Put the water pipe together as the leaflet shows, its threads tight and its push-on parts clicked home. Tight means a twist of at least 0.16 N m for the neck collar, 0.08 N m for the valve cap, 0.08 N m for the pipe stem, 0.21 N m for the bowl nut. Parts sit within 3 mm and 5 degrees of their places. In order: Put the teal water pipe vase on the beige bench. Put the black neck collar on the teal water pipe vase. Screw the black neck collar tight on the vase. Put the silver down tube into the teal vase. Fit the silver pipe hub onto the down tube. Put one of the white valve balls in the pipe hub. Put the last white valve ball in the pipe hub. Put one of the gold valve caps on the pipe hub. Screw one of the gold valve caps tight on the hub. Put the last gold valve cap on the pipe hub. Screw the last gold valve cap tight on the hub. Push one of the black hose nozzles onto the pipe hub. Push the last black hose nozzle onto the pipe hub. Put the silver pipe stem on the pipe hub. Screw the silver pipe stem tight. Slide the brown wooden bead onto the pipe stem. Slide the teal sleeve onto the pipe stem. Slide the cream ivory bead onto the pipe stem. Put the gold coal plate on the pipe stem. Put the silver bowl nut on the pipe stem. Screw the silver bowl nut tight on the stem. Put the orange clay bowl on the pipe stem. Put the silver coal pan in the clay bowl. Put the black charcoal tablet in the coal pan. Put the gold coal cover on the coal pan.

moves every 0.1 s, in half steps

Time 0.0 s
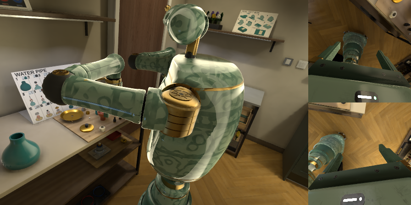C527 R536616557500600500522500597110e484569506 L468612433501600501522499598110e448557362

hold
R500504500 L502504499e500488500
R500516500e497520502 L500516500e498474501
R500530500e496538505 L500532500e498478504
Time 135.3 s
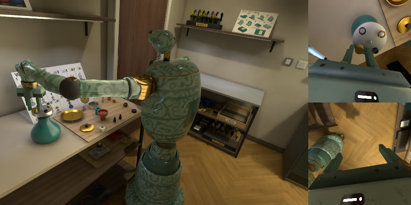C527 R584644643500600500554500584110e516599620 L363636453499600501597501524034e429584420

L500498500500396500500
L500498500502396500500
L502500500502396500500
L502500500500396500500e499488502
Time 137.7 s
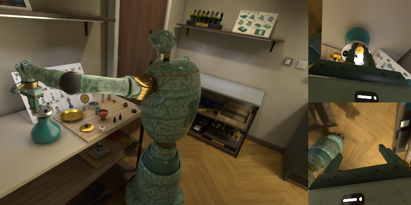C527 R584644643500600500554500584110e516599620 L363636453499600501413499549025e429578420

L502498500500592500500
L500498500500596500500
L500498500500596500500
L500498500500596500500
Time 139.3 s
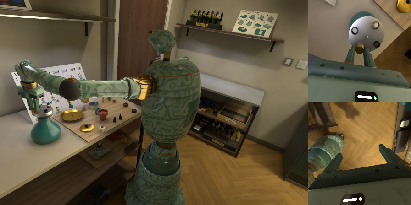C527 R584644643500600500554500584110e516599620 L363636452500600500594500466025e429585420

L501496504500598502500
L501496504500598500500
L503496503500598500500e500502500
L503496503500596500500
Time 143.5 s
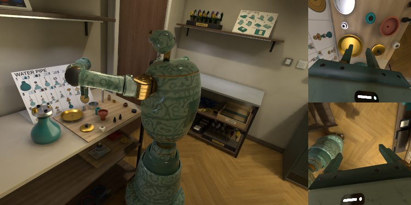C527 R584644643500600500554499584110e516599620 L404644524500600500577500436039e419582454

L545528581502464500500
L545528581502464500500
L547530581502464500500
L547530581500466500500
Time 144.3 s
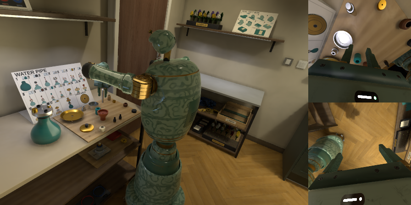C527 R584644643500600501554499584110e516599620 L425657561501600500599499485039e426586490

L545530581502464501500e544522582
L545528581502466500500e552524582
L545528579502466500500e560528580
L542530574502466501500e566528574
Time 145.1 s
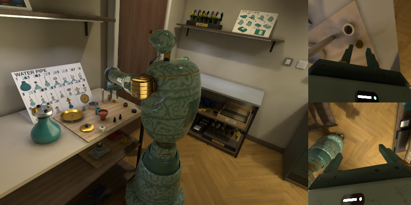C527 R584644643500600500554500584110e516599620 L440673588501600500595499530039e449598518

L498516500
hold
hold
hold
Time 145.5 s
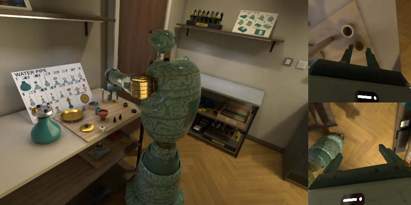C527 R584644643500600500554500584110e516599620 L440675588501600501595499530039e450600518

L500502498
L500506498
L500510498
L502510500
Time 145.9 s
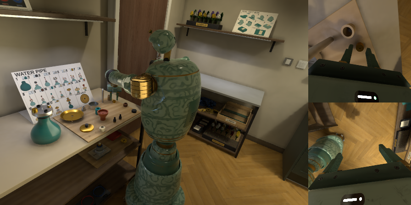C527 R584644643500600500554500584110e516599620 L440677587501600501595499530039e450601518

L502510500
L500510500
L500510498
L500510498
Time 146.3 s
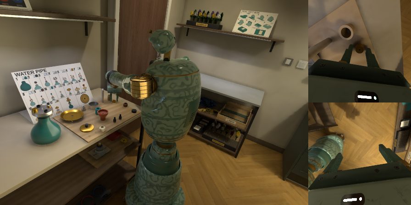C527 R584644643500600500554500584110e516599620 L440679587501600501595499530039e451603519

L500508498
hold
hold
L500498500500500500461
hold
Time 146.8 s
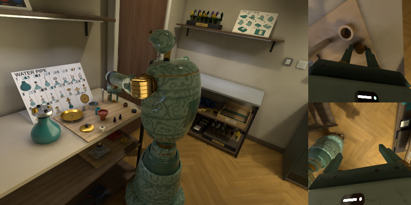C527 R584644643500600500554500584110e516599620 L440680587501600501595499530039e452603519

hold
hold
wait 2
L500480498500498500500
L500460498500494500500
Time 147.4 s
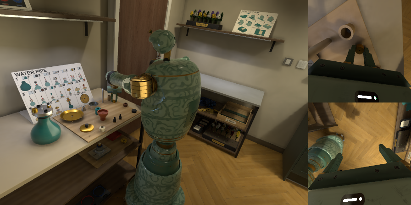C527 R584644643500600500554500584110e516599620 L440678587501600501595499531025e451602518

L498440492500482500500
L494428485500472500500
L484434469500466498500e457440468
L476452453500464498500
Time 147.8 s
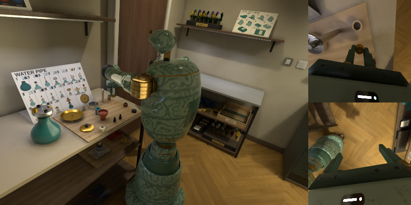C527 R584644643500600500554500584110e516599620 L438665584500600501588499548025e443591513

L464464433500464498500
L457470420500462498500
L454474415498462499500
L455474414498464499500
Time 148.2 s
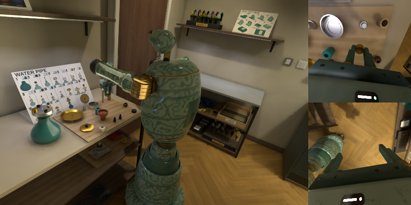C527 R584644643500600500554500584110e516599620 L429658568500600501571499570025e431582498

L456474416500464498500
L454474417500462498500e472460423
L454474415498462500500
L455474414498464500500
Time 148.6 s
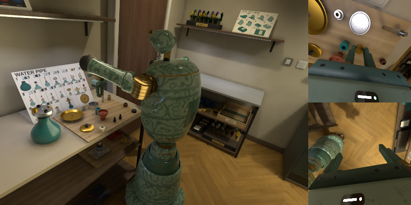C527 R584644643500600500554500584110e516599620 L419652550500600502549499587025e424573481

L456474416498464499500
L454474417498464499500
L454474415500462500500
L454474415500462500500
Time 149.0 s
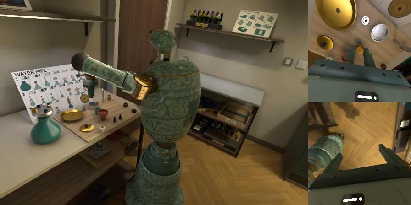C527 R584644643500600500554500584110e516599620 L409647532500600501523499597025e422568463

L456474416500464500500
L456476416498464500500e502500427
L454474417498464499500e506502428
L454474417498464499500e510500434
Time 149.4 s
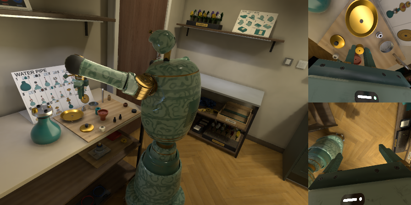C527 R584644643500600500554500584110e516599620 L398641514500600501495499600025e423567447

L454474417498464500500e510508435
L454476417498462500500e511512439
L454474417500462500500
L456474418500464500500
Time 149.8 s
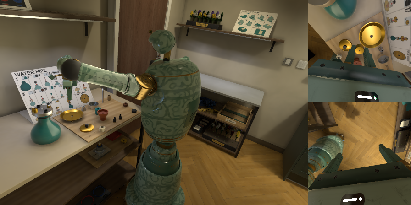C527 R584644643500600500554500584110e516599620 L388636495500600501467499594025e425569433

L456474418498464500500e513512455
L455474419498464500500
L457476422500464500500
L462478431500464500500
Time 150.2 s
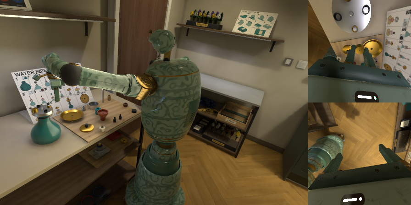C527 R584644643500600500554500584110e516599620 L378630478500600502443499582025e428571424

L470486446498468500500
L479496460498472500500e505512486
L487506474499482502500e501516489
L495516487
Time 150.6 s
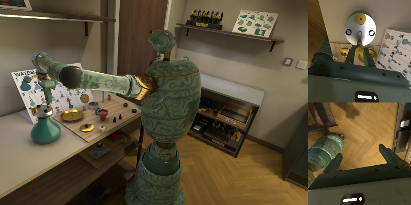C527 R584644643500600500554500584110e516599620 L373629468500600501427499568025e429573421

L499512496
L500504502500500500500
hold
L502498500
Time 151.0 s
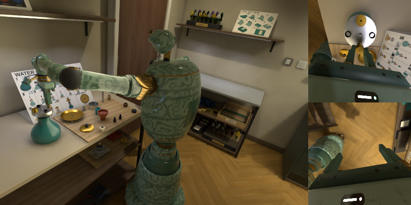C527 R584644643500600500554500584110e516599620 L373631468500600501427499568025e429573421

hold
L500502500
L500508500
L500510500
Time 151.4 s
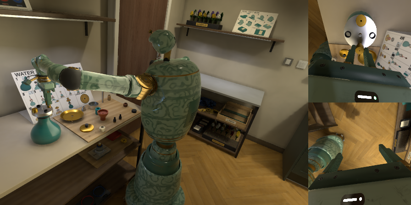C527 R584644643500600500554500584110e516599620 L373632468500600501427499568025e429574421

L500510500
L500508500
L502508500
L502510500
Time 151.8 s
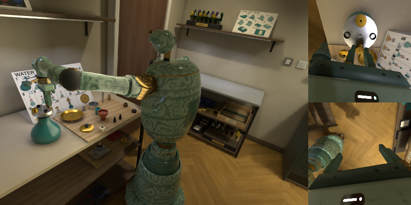C527 R584644643500600500554500584110e516599620 L373634468500600501427499568025e429575421

L502510500
hold
L500498500
hold
hold
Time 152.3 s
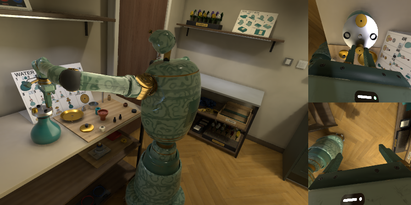C527 R584644643500600500554500584110e516599620 L373635468500600501427499568025e429575421

hold
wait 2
L500500500500516500500
L500500500500536500500
L500500500500562500500
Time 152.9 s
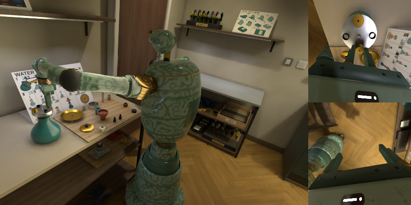C527 R584644643500600500554500584110e516599620 L373635468500600501436499577025e429575421

L500500500500588500500
L500500500500598500500
L500500500500598500500
L500500500500600500500
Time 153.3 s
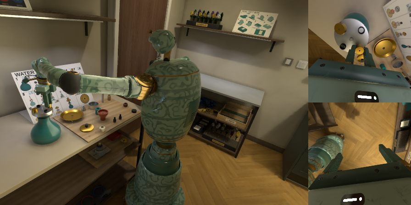C527 R584644643500600500554500584110e516599620 L373635468500600501502499600025e429578421

L500500500500600500500
L500500500500600500500e501506498
L500500500500602500500
L500500500500600500500
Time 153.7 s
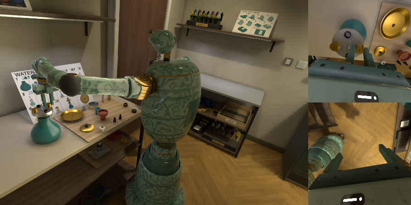C527 R584644643500600500554500584110e516599620 L373635468500600501571500570025e429580421

L500500500500600500500
L500500500500600500500
L500500500500600500500
L500500500500600500500e500504500
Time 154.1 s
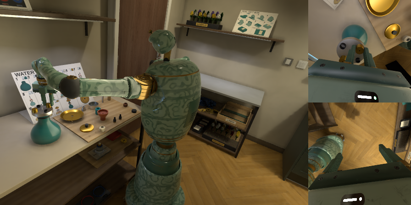C527 R584644643500600500554500584110e516599620 L373635468500600501600500501025e428583420

L500500500500600502500
L500500500500600502500
L500500500500600500500
L500500500500602500500
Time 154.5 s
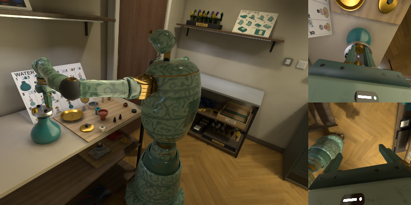C527 R584644643500600500554500584110e516599620 L373635468500600501573501431025e428585420

L500500500500602502500
L500498500500600502500
L500498500500600500500
L500498500500600500500e499502502
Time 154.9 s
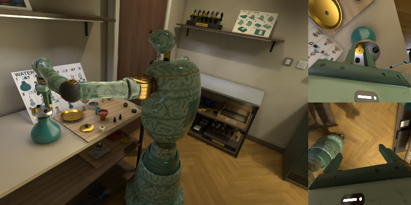C527 R584644643500600500554500584110e516599620 L373635468500600501504501400025e428587420

L500498500500600502500
L500498500500602502500
L500498500500594500500
L500498500500558500500
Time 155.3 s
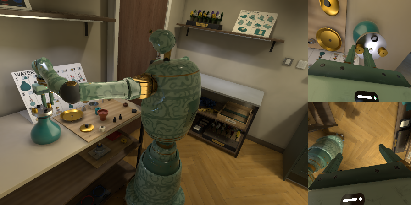C527 R584644643500600500554500584110e516599620 L373635468500600501435501424025e428589421

hold
hold
hold
L500498500498500500510
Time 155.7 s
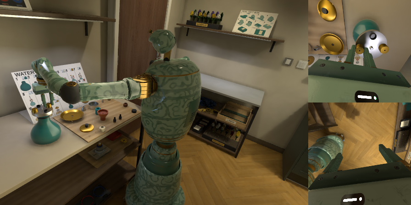C527 R584644643500600500554500584110e516599620 L373635468500600501429501430025e428589421

L500498500500500500509
hold
hold
L500500498500476500500
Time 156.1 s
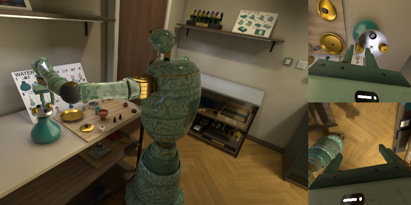C527 R584644643500600500554500584110e516599620 L373635468500600501430501428034e428589421

L500500500500436500500
L502500500500408500500
L502500500500400500500
L502498500500400500500
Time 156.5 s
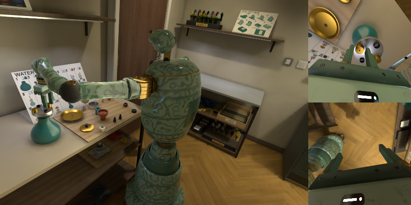C527 R584644643500600500554500584110e516599620 L373636468500600501492501400034e428588420

L502498500500400500500e501484498
L500498500500400500500
L500498500500400500500
L502500500500400500500
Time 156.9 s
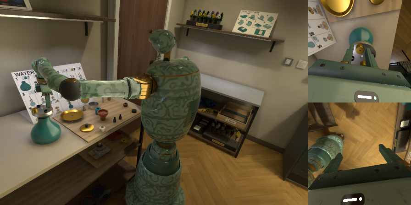C527 R584644643500600500554500584110e516599620 L373635468500600501563501423034e428585420

L501500498500398500500
L500498498500398500500
L500500500500400500500
L502500500500400500500e499484502
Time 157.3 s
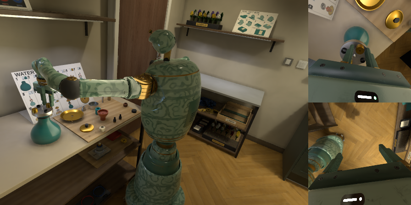C527 R584644643500600500554500584110e516599620 L373636468500600501599501489034e428584420

L502500500500400500500
L502498500502400500500
L502498500502400500500
L500498500500398500500
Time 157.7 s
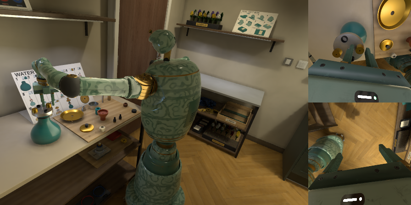C527 R584644643500600500554500584110e516599620 L373635468499600501579500562034e429581420

L500500500500398500500
L502498500500400500500
L502498500502400500500e499486502
L500498500502400500500
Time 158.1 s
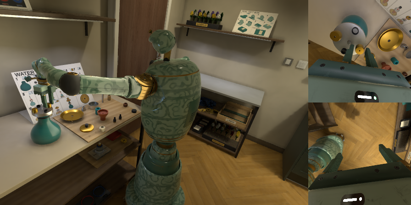C527 R584644643500600500554500584110e516599620 L373635468499600501513499599034e429579420

L500500500500398500500
L502500500500400498500
L502498500500400500500
L502498500500398500500e500484502
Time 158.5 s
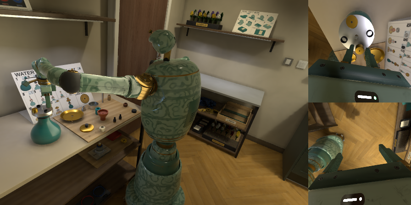C527 R584644643500600500554500584110e516599620 L373635468500600501440499580034e429577421

L502500500500398500500
L500500500500424500500
L500500498500464500500
hold
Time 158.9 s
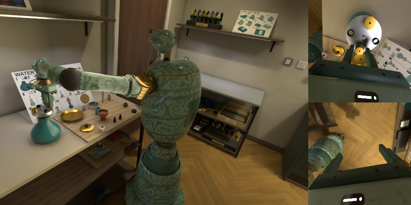C527 R584644643500600500554500584110e516599620 L373636468500600501411500546034e429575422

L502498500
L502498500500502500466
hold
hold
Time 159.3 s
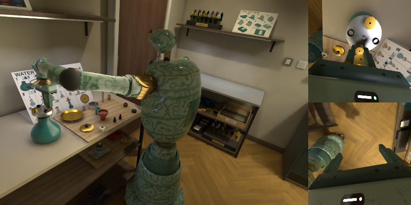C527 R584644643500600500554500584110e516599620 L373635468500600501411500546025e429575421

hold
L500498500500508502500
L500498500500522502500
L500498500500548500500
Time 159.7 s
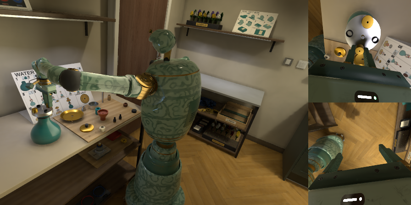C527 R584644643500600500554500584110e516599620 L373635468500600501418500557025e429575421

L500498500500578500500
L500498500502596501500
L502498500502602500500
L502498500500602500500e500506498
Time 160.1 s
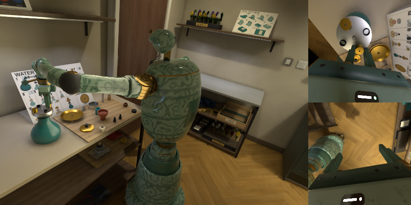C527 R584644643500600500554500584110e516599620 L373636468500600501476499597025e429578421

L500498500500600500500
L500498500500602500500
L500498500500602502500
L500498500500602502500
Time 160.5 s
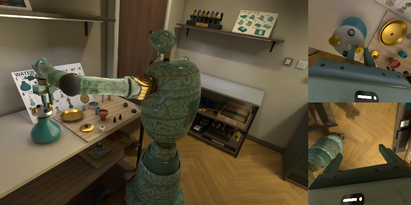C527 R584644643500600500554500584110e516599620 L373636468500600501551499586025e429580420

L500498500500600500500
L500498500500602500500e500504500
L500498500500602500500
L500498500500600500500
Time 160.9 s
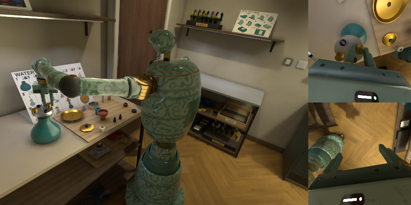C527 R584644643500600500554500584110e516599620 L373636468500600501597500525025e428582420

L500498500500600500500
L500498498500602500500
L500498498500602502500
L500498500500602502500
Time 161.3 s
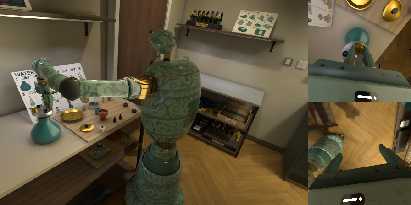C527 R584644643500600500554500584110e516599620 L373636468500600501586501450025e428584420

L500498500500602500500e500504500
L500498500500600500500
L500498500500602502500
L500498500500602502500
